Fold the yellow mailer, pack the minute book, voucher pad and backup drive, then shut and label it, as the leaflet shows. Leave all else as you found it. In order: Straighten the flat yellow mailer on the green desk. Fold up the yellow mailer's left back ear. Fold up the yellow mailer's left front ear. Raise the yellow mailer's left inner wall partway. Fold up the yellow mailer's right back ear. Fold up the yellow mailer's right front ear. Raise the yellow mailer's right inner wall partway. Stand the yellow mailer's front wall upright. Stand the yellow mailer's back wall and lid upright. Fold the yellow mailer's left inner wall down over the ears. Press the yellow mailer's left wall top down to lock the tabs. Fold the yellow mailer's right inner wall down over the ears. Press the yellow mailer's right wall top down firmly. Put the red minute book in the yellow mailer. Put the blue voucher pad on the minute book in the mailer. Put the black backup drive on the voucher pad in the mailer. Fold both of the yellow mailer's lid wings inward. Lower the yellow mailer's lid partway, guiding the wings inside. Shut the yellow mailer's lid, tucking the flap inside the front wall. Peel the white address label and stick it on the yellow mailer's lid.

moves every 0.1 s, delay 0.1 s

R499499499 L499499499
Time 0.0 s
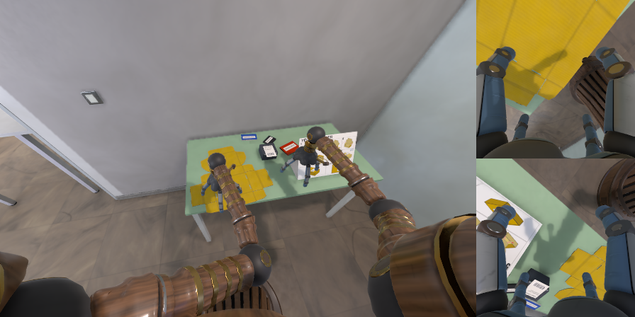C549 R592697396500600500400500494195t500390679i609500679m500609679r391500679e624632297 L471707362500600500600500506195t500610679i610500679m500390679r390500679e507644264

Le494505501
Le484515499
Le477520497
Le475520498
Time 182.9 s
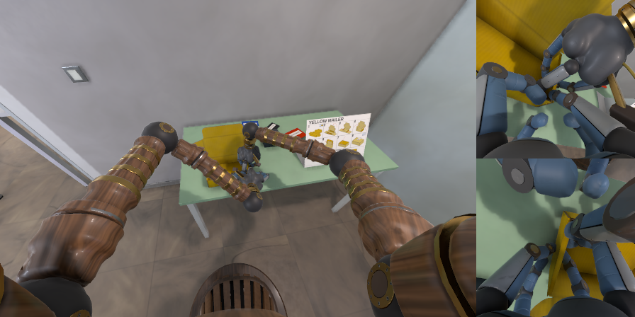C549 R511692398500600500408500538005t500491680i533502672m505516678r467496673e594610335 L512679381503545589502411545006t500492673i534500632m500466632r466500632e431586344

Rt500511496 Lt500480483
Rm495489496 L501507495t500482484
Lt500483485
Rt500511495 Lt500484487
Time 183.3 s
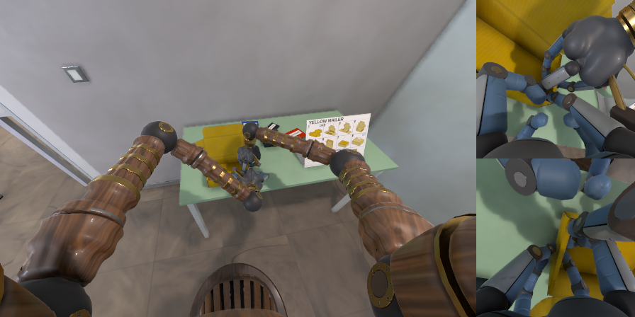C549 R512691398500600500408500538005t500491681i533502672m505516679r467496673e594610335 L512679381502545589502411545004t500490672i534500632m500466632r466500632e431585344

L501505496t500485488
L501503496t500486489
L501498496t500487490
L500494494
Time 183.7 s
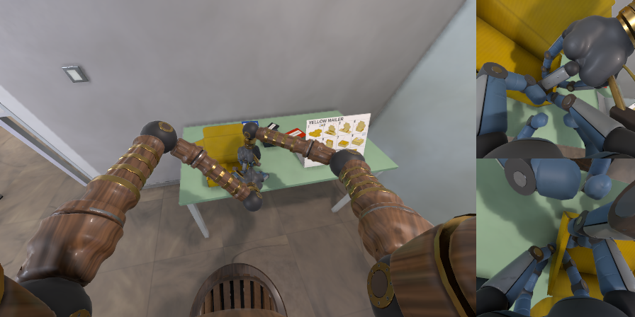C549 R512691398500600500408500538005t500491682i533502672m505516679r467496673e594610335 L512679381503546589502411546002t500487671i534500632m500466632r466500632e431585344

L497491490t500493495
L492489485t500504503
L485487480t500519513
L478487476t500519513
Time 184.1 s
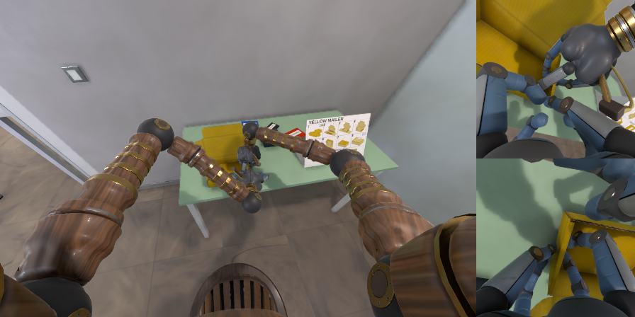C549 R511691398500600500408500538005t500492682i533502672m505517680r467496673e594610335 L510674376503547588502412547000t500482667i534500632m500466632r466500632e429583344

L473486475t500514509e482490500
L472486478e481488500
L478489484
L485494490
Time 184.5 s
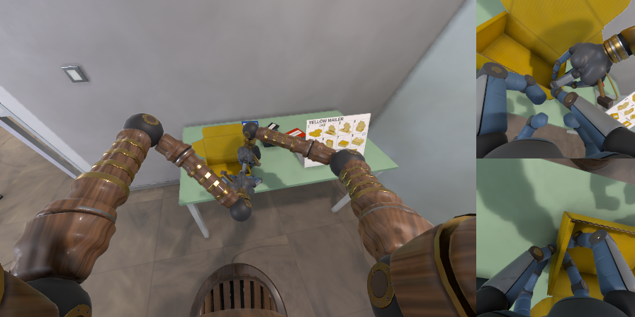C549 R512691398500600500408500538005t500492682i533502672m505517680r467496673e595610335 L499668366503547588502412547013t500499678i534500632m500466632r466500632e421578344

L493497495
hold
hold
hold
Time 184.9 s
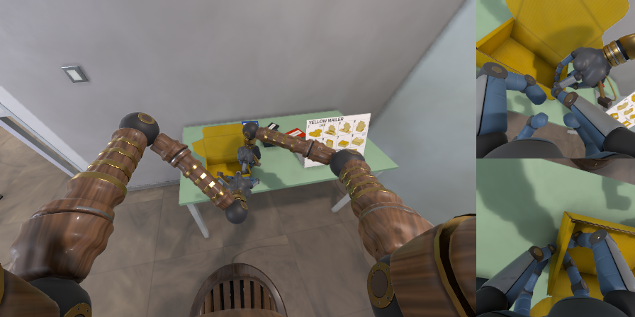C549 R511691398500600500408500538005t500492681i533502672m505517680r467496673e594610335 L497667365503547588502412547013t500499678i534500632m500466632r466500632e419577344

hold
L499500499
L499501499
hold
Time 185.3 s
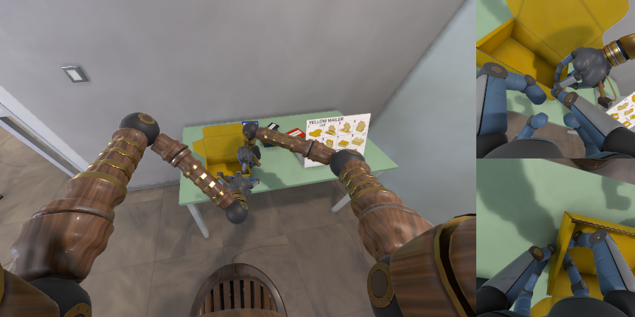C549 R511691398500600500408500538005t500492681i533502672m505517680r467496673e594610335 L497667365503547588502412547013t500499678i534500632m500466632r466500632e419577344

hold
Rt500504497i496498502m498498498r503504502
Rt500490501m500505500
Ri495498501m500507500r501503502
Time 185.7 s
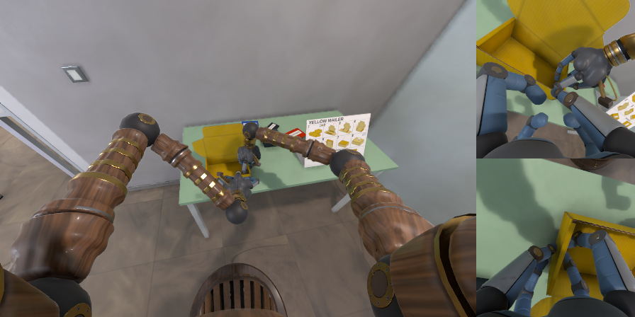C549 R511691398500600500408500538006t500491681i532502674m505517680r468498674e594610335 L497668365503547588502412547013t500499678i534500632m500466632r466500632e419578344

Rt500490501i495497501m500507501r498501503
Rt500491501i498498502m500501501r497500503 L499499499
Rt500496501i503499503m500497500r497500503
Rt500499501i508501504
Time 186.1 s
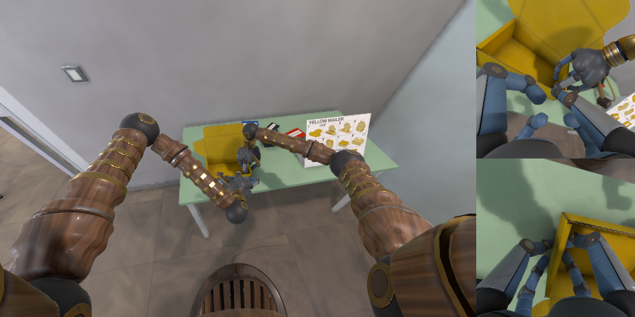C549 R512692398500600500408500538025t500478683i528499676m505523680r466500678e594610335 L496667364503547588502412547013t500499678i534500632m500466632r466500632e419578344

R500499499i506501503
Rt500501498m498500499
Rt500500497i501500500m496501499
Rt500499497m496502500
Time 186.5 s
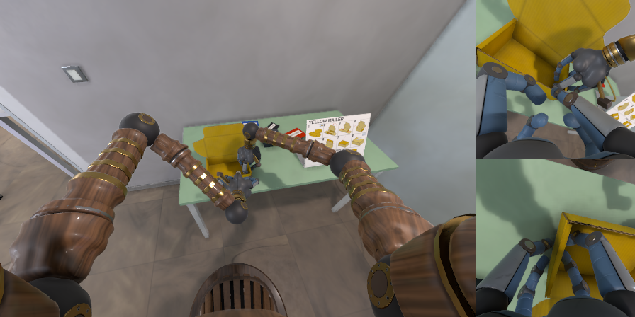C549 R512692398500600500408500538021t500479682i535500679m504520679r465500679e594610335 L496668365503547588502412547013t500499678i534500632m500466632r466500632e419577344

hold
Rt500495499i491500500m498506500r509500500
R499498499t500490499i497500500m499511500r503500500 L498499499499498498500
Rt500485500i504500500m500515500r496500500 L496498499498495496500
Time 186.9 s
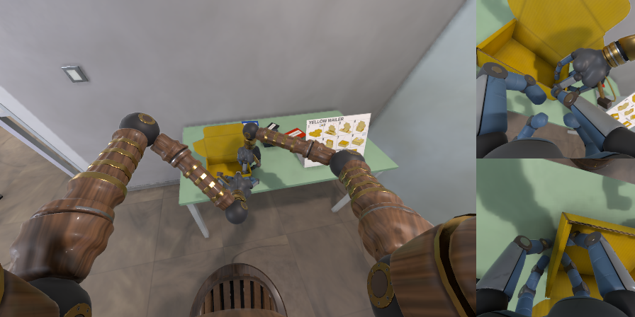C549 R512692398500600500408500538028t500476679i531500679m500524679r469500679e594610335 L496668365503547588502412547013t500499678i534500632m500466632r466500632e419578344

R500497499t500483500i513500500m500518500r487500500 L493498500497491493500
R500496499t500483500i517500500m500518500r483500500 L492497500496489491500
R499495499t500483500i518500500m500519500r482500500 L491496500495487489500
R499496499t500483500i518500500m500519500r482500500 L490496500495486489500
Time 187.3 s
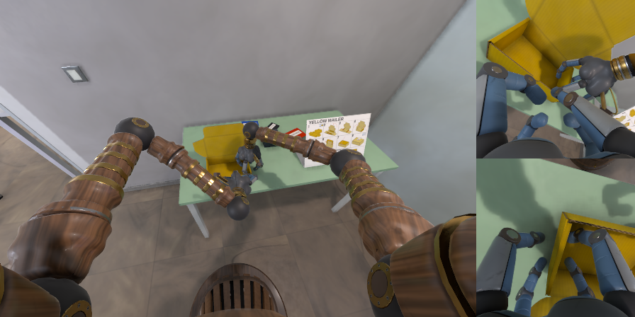C549 R512691398500600500408500538070t500455679i544500679m500544679r456500679e595610335 L494667365496552585485415551013t500499678i534500632m500466632r466500632e414581342

R499496499t500483500i518500500m500519500r482500500 L490496500495486489500
R499496499t500483500i518500500m500518500r481500500 L490497500495487489500
R499495499t500483500i519500500m500518500r481500500 L490497500496487489500
R500495499t500482500i519500500m500518500r481500500 L490496500496486489500
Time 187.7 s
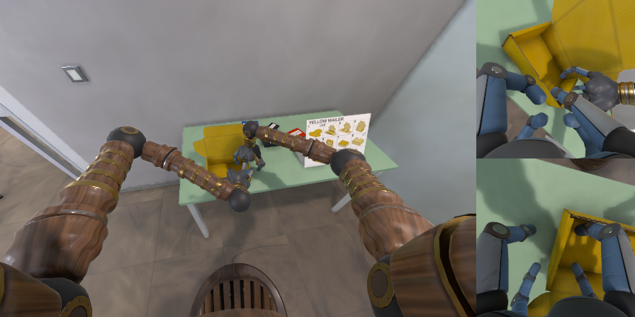C549 R512689398500600500408500538114t500433679i566500679m500567679r433500679e595609335 L489666365488560579460424552014t500499678i534500632m500466632r466500632e406587339

R500494499500501500500t500482499i522500499m500518499r479500499 L490496501495486489500
R500493498t500482499i525500498m500518499r476500498 L490497501495487489500e483511491
R500493498500501500500t500487499i524500497m500514499r477500497 L490496501495487489500
R500493499500502500500t500493500i518500497m500509500r483500498e499494503 L490496500495486489500
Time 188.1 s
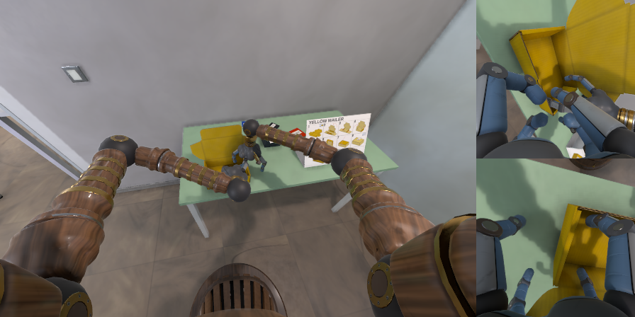C549 R512687398500600500408500540160t500409679i592500679m500589679r407500678e595608335 L485665365483568571438437546014t500499678i534500632m500466632r466500632e398593335

R499492499e497494504 L490496500495486489500
R499492500500501500500r503500501 L489497500495487489500
R500492499500502500500i502498500m498502500r509500502 L489497501495487489500
R500492499500502500500i500498500r509500502 L490496501495486489500
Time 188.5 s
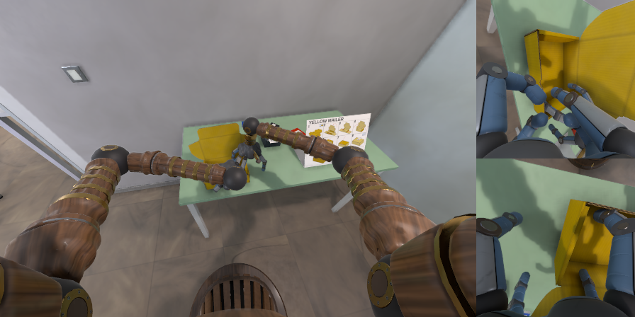C549 R512684398500600500409500542169t500405679i603501677m502593679r397500678e596606336 L480664366482577561420452536014t500499678i534500632m500466632r466500632e391600330

R500492499500502500500i498498501m497503500r506500501 L490496501495486490500
R500493499i497498500 L489497500495487490500
R500493499500502500500i497498500m497502499 L489497500496487489500e485504490
R499492499500502500500i497498500 L489496501496486489500e485494494
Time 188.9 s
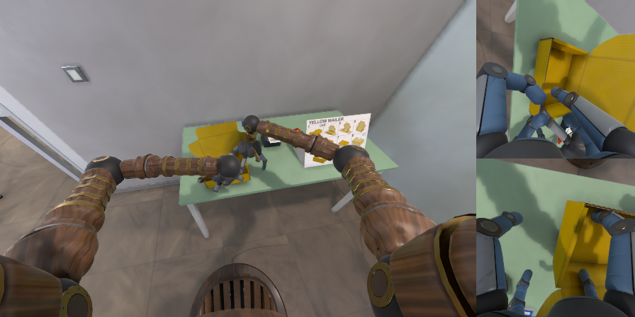C549 R512681398500600500410500544170t500405679i599500678m500595679r405500679e596605336 L476663366483584551407469521014t500499678i534500632m500466632r466500632e385606324

R500492499500502500500i498499500 L489496501495486489500e486499492
R500492499i498499500 L489496501495487489500
R500492499500502500500 L489497500495487489500
R500492499500502500500i499499500 L489496500495487489500
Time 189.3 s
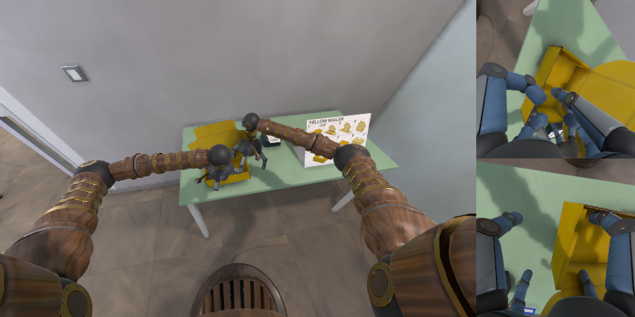C549 R512678398500600500412500547170t500405679i595499678m499595679r405500679e597604336 L471661366488590542401486503014t500499678i534500632m500466632r466500632e378607320

R500493498500502500500m500501500 L489496501495486489500
R500492499i500501500 L489497501495486489500
R500492499500502500500m501499500 L489497500495487489500
R501492498m501499500 L488497500495487490500e491512484
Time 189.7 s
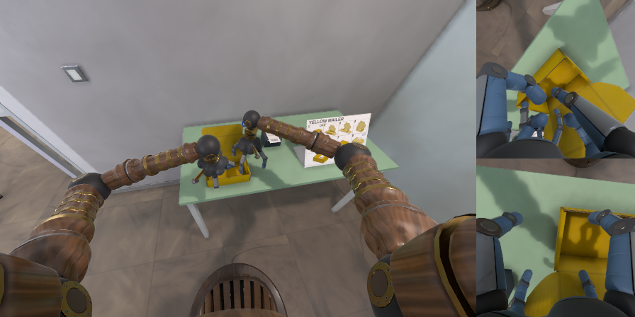C549 R512675398500600500413500549171t500405679i595499678m499596679r405500679e597603337 L467660367496594533402502482014t500499678i534500632m500466632r466500632e373614313

R504492497500502500500 L485497500494486491500e488502488
R507492495 L482496500494485492500e484493491
R511491492500502500500 L477497500493485494500e485495490
R515490490500502500500 L472497500493484496500e484490491
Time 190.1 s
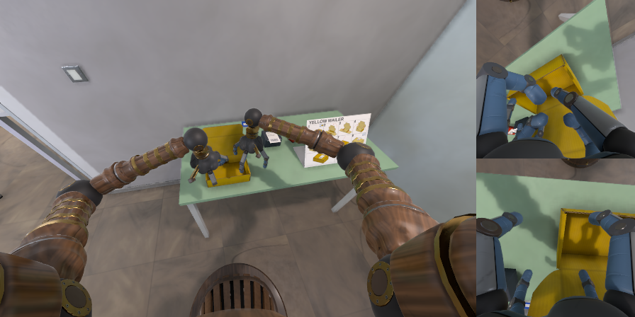C549 R514672396500600500414500551170t500405679i595500678m500595679r405500679e599602336 L460659367503597524409513461014t500499678i534500632m500466632r466500632e368616307

R518490490500502500500 L471496500493484496500e482484493
R518490489500502500500 L470496500492484496500e485490491
R517490489499502500500 L470496500492484497500e486493490
R517490490499502500500 L470497499492484497500e484485492
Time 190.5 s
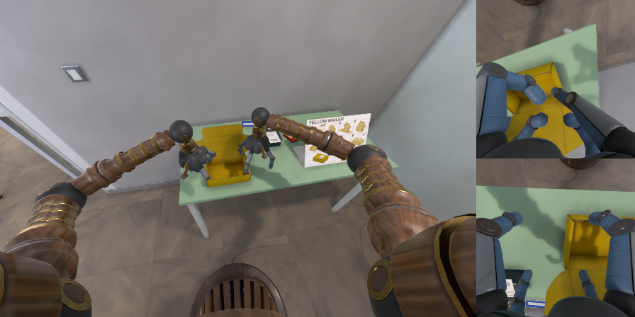C549 R521668392500600501416500554170t500405679i595500678m500595679r405500679e606602333 L447658367504599514422512438014t500499678i534500632m500466632r466500632e360612302

R516490490499502500500 L471497500492484497500e485486492
R515491490500502500500 L472496500493485497500e490496490
R513493492 L479497499494489497500e494501492
R509495494 L486498499496493498500
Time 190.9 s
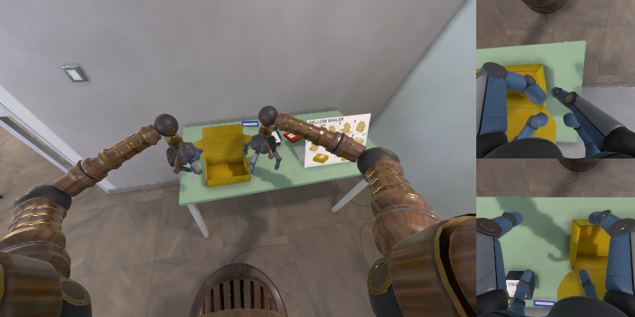C549 R528664388500600501418499557170t500405679i595500678m500595679r405500679e613601329 L434657367507600504439507421014t500499678i534500632m500466632r466500632e353608297

R505497497 L493499499498496500500
hold
hold
hold
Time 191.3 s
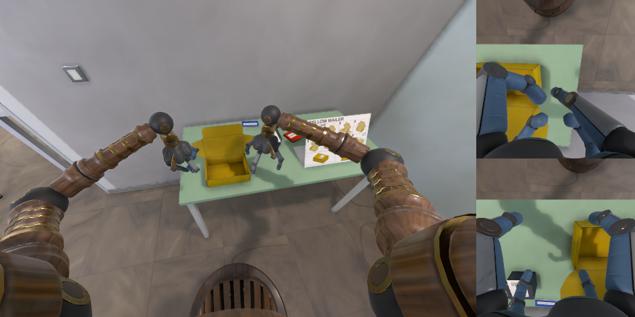C549 R530663387500600500418500557170t500405679i595500678m500595679r405500679e616601328 L432657367508600501443506418014t500499678i534500632m500466632r466500632e352608295

R500499498
hold
hold
L501499499
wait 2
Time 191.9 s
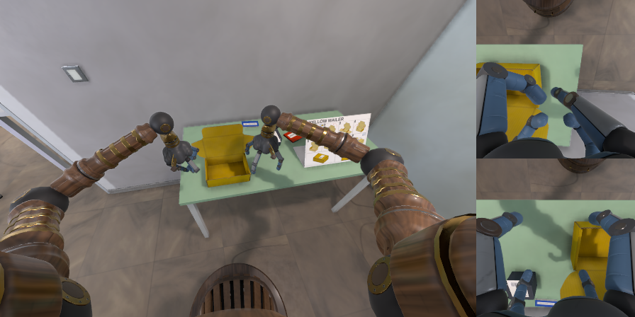C549 R530663387500600500418500557170t500405679i595500678m500595679r405500679e615601328 L432657367508600501443506418014t500499678i534500632m500466632r466500632e352608296

hold
R506498497 L494499499
R513497494e510497494 L486499498
R523495489e518497488 L475499498
R532494486e524498482 L466500498
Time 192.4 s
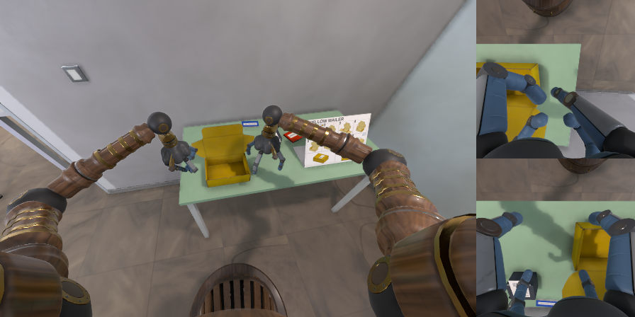C549 R532663386500600500418500557170t500405679i595500678m500595679r405500679e618601326 L429657367508600501443506418014t500499678i534500632m500466632r466500632e351608293

R539493483e528499477 L459501497
R541492482e529499474 L456501497
R539493483e526498475 L458501498
R535494485499501500500e522497478 L462500498
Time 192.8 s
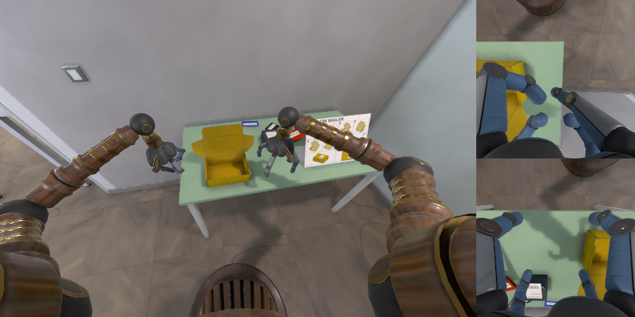C549 R548660380500600501418499557170t500405679i595500678m500595679r405500679e631600316 L412657366508600502443506418014t500499678i534500632m500466632r466500632e344607284

R526496489 L472500499
R517497493 L482500499
R508499496 L492500499
L497499499
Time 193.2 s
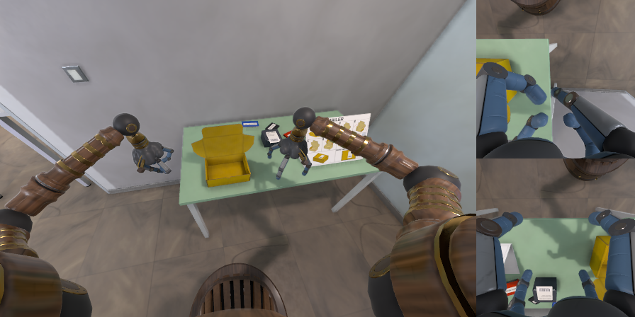C549 R560658375499600500418499557170t500405679i595500678m500595679r405500679e639599307 L399658366508600502443506418014t500499678i534500632m500466632r466500632e340606277

hold
R500499499
L501500499
Re498498502 Le501498502
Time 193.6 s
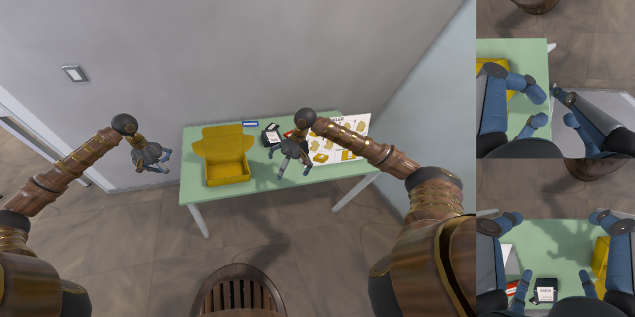C549 R560658375500600500418500557170t500405679i595500678m500595679r405500679e639599307 L398658366508600501443506418014t500499678i534500632m500466632r466500632e340606277

R500500499e498496501 Le502496500
Re497494500 Le503494499
Re497493499 Le503492499
Re497492499 Le503491499
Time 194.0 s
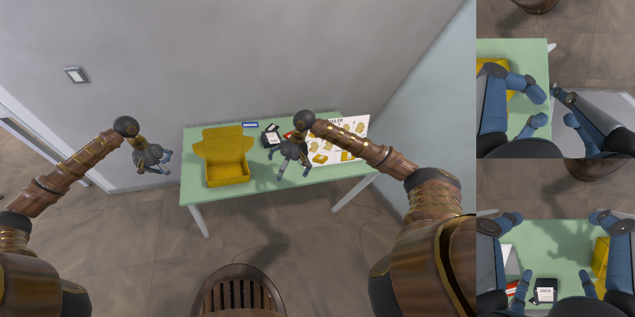C549 R560661375500600500418500557170t500405679i595500678m500595679r405500679e639601306 L398661366508600502443506418014t500499678i534500632m500466632r466500632e340608276

Re497492499 Le503492499
Re497492499 Le503492499
R501499499e497493500 Le503493500
Re498495501 L500498499
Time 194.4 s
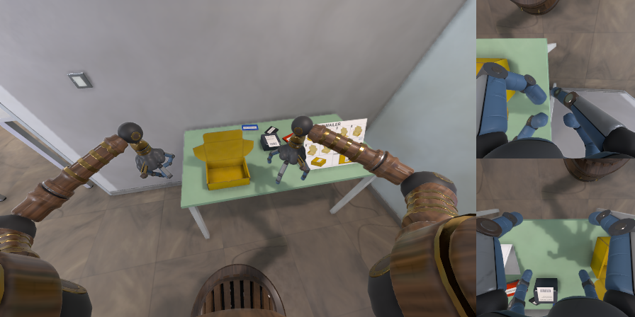C549 R560668375500600500418500557170t500405679i595500678m500595679r405500679e638604305 L398668366508600501443506418014t500499678i534500632m500466632r466500632e341611275

R500499499
L500499499
hold
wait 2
B503496503
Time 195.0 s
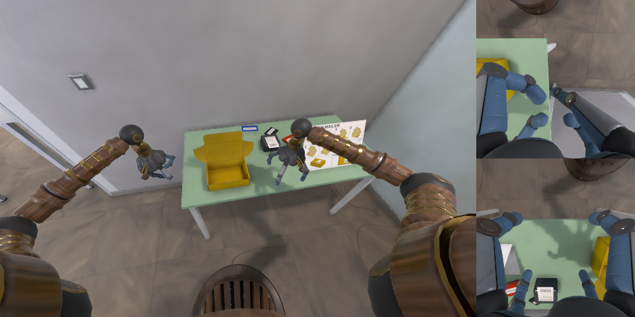C549 R560670375500600500418500557170t500405679i595500678m500595679r405500679e638604305 L398670366508600501443506418014t500499678i534500632m500466632r466500632e342611275

L501499499 B508488509
B513480515
B518473520
B523467525
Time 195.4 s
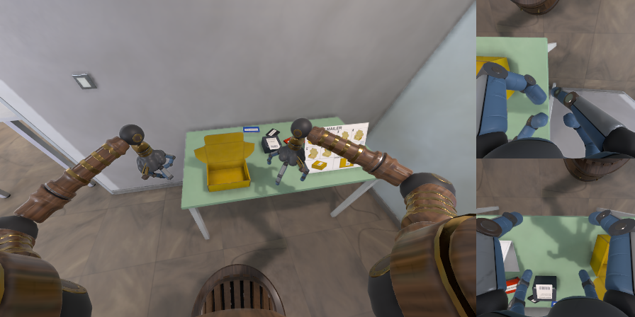C549 R561670375500600500418500557170t500405679i595500678m500595679r405500679e639605306 L399670367508600502443506418014t500499678i534500632m500466632r466500632e343612276

B528461530
B532456534
B534452537
B537449539
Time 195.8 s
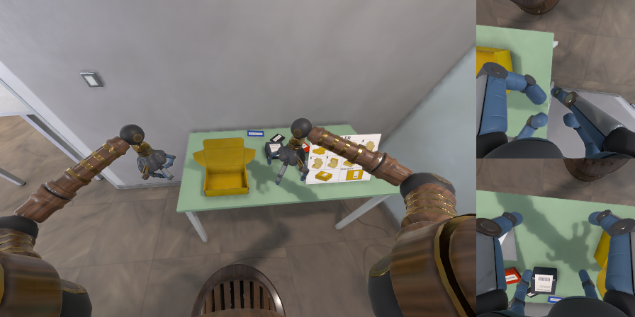C549 R560670375500600500418500557170t500405679i595500678m500595679r405500679e638605306 L399670367508600502443506418014t500499678i534500632m500466632r466500632e342612276

B539446541
B540444543
B540444543
B540445542
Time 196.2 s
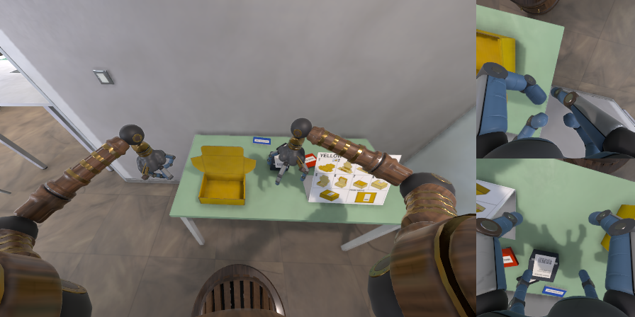C549 R560670375500600500418500557170t500405679i595500678m500595679r405500679e638604305 L398670366508600502443506418014t500499678i534500632m500466632r466500632e342612275

B538447541
B536450540
B534453537
B530457533
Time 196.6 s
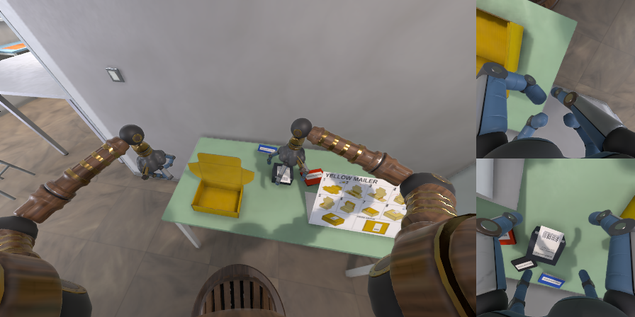C549 R560670375500600500418500557170t500405679i595500678m500595679r405500679e637604305 L398670366508600501443505418014t500499678i534500632m500466632r466500632e341611274

B526462528
B522469524
B517475519
B512482514
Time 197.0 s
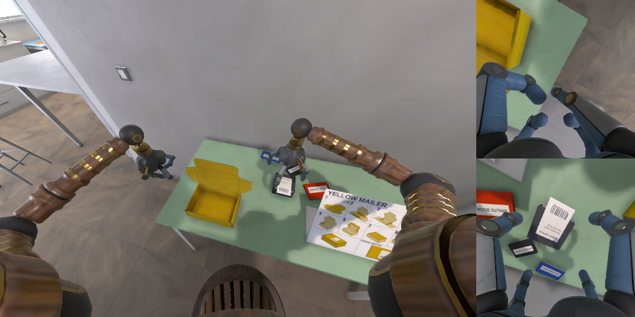C549 R560670374500600500418500557170t500405679i595500678m500595679r405500679e637604304 L398669366508600501443505418014t500499678i534500632m500466632r466500632e341611274

B507490508
hold
hold
hold
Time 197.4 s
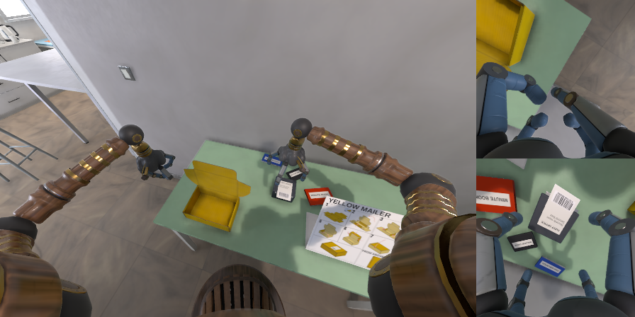C549 R560670374500600500418500557170t500405679i595500678m500595679r405500679e637604304 L398669366508600501443505418014t500499678i534500632m500466632r466500632e341611274

hold
hold
hold
hold
